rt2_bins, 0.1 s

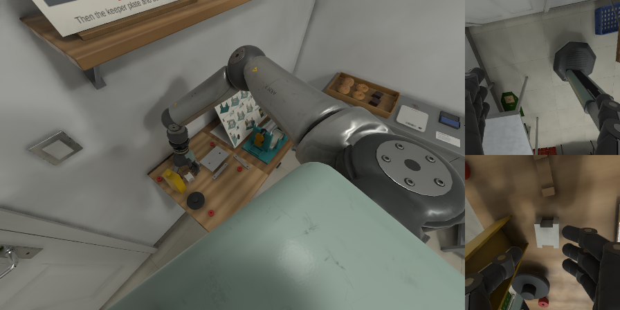R 527 -81 71, -13 15 -98, 10 -98 -16, 48, tips 0 -34 145, 23 31 147, 0 32 147, -23 32 147. L 294 469 577, 0 -2 -100, 0 -100 2, 126, tips 0 76 145, 23 -74 147, 0 -74 147, -23 -74 147. Base. Head -36 56. Camera 112 -41 766, 45 -33 -83, -59 -81 0

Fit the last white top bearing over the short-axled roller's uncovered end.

0 129 128 126 125 128 127 166 128 131 128 128 126 128 128 125 128 128 125 128 128 128 128 128 128 128 0 128 128 128 128 128 128 128 128 128 128 128 128 128 128 128 128 128
